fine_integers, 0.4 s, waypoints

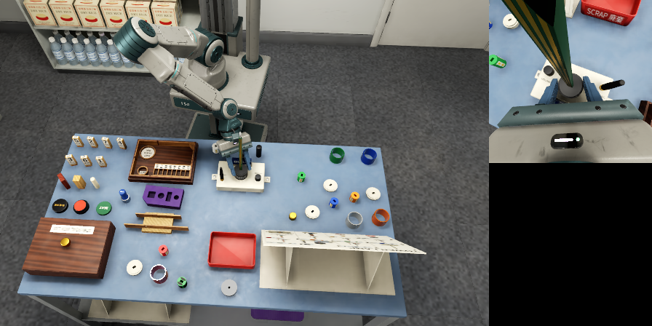R 426 224 67, 49 36 -79, 59 -81 0, 49. Base. Camera 1119 402 1234, -52 -12 -84, -23 97 0
42607,22388,6734,-26611,-8729,-9073,4859,0,0,0

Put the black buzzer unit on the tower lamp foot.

42594,22408,6391,-26618,-8723,-9068,3861,-2,0,6
